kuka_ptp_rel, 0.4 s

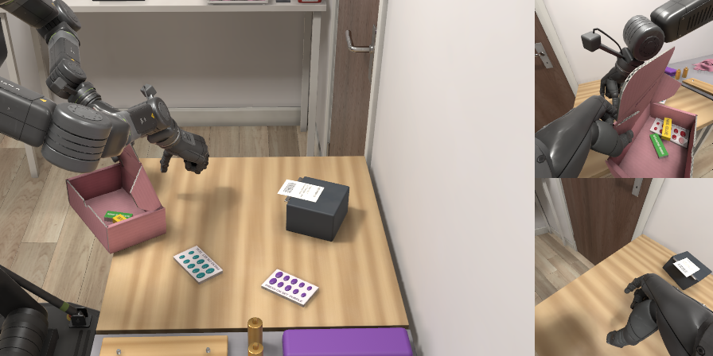R joints 72 20 -106 91 44 -41 83, 445 54 81, -21 29 -93, 95 30 -12, 53, tips 15 0 125, 15 94 125, 7 43 74, -10 41 66, -21 39 59. L joints 21 48 -74 132 -13 -52 99, 302 39 120, 13 -55 -83, -98 5 -18, 0, tips 20 -39 122, 16 -59 124, 7 -45 64, -10 -43 56, -22 -41 52. Torso joints 387. Base. Camera 582 -1338 1000, 3 82 -57, 100 -4 1

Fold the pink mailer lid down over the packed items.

R: PTP_REL {A1 -0.08, A2 0.05, A3 0.03, A4 -0.03, A5 -0.03, A6 0.07, A7 -0.05}
L: PTP_REL {A1 -0.28, A2 -1.54, A3 -0.18, A4 -1.63, A5 -0.63, A6 0.17, A7 -0.09}
L: SET_thumb({thumb_x 5.1, thumb_y -0.8, thumb_z -0.4})
L: SET_index({index_x 0.0, index_y 0.6, index_z -0.3})
L: SET_middle({middle_x 0.1, middle_y -0.8, middle_z -1.7})
L: SET_little({little_x 0.3, little_y 0.0, little_z -1.7})
